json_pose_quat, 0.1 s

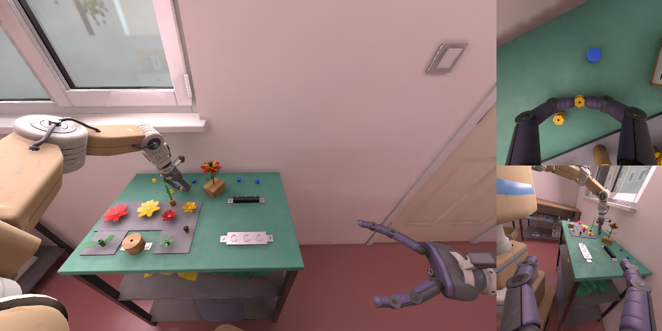R 357 -154 168, -8 97 -22, 97 12 19, 126, tips 0 -74 146, 0 74 147. L 498 499 1, 22 -1 -98, -1 -100 0, 12, tips 0 15 130, 0 -14 131. Base. Camera 112 32 530, 75 29 -60, 36 -93 0
{"right": {"position": [0.357, -0.154, 0.168], "rotation": [0.416, -0.468, -0.623, -0.468], "gripper": 0.126, "thumb": [0.000, -0.074, 0.146], "index": [0.000, 0.074, 0.147]}, "left": {"position": [0.498, 0.499, 0.001], "rotation": [0.002, 0.994, -0.003, 0.108], "gripper": 0.012, "thumb": [0.000, 0.015, 0.130], "index": [0.000, -0.014, 0.131]}, "base": [0.000, 0.000, 0.000]}

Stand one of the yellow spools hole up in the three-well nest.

{"right": {"position": [0.357, -0.153, 0.168], "rotation": [0.416, -0.468, -0.623, -0.469]}, "left": {"gripper": 0.010, "thumb": [0.000, 0.014, 0.129], "index": [0.000, -0.013, 0.130]}, "base": [0.000, 0.000, -0.001]}
